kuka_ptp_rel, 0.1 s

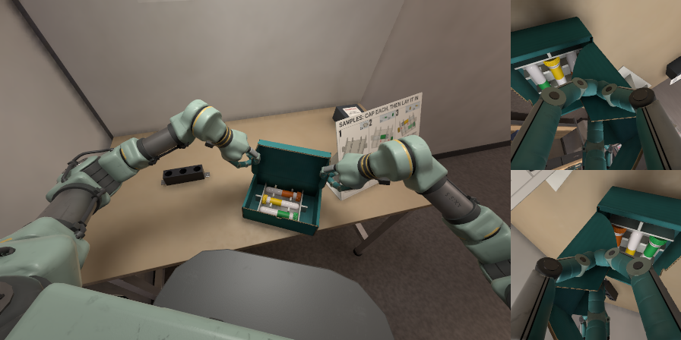R joints 48 39 -48 119 -156 100 60, 519 -131 178, 41 35 -84, -83 53 -18, 0, tips 0 -6 145, 7 1 145, -9 6 147. L joints 55 39 -55 109 -143 90 51, 542 112 178, 34 -43 -84, 91 37 18, 0, tips 0 7 146, 7 0 145, -8 -6 147. Torso joints 434. Base. Camera 101 15 666, 63 12 -76, 19 -98 0

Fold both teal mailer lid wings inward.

R: PTP_REL {A1 0.49, A2 -0.03, A3 -1.52, A4 0.75, A5 -1.78, A6 -0.49, A7 4.19}
R: GRIP(29.1)
L: PTP_REL {A1 -0.49, A2 -0.39, A3 0.28, A4 0.72, A5 -1.84, A6 0.52, A7 3.02}
L: GRIP(31.1)
L: SET_middle({middle_x 1.2, middle_y 0.1, middle_z -0.9})
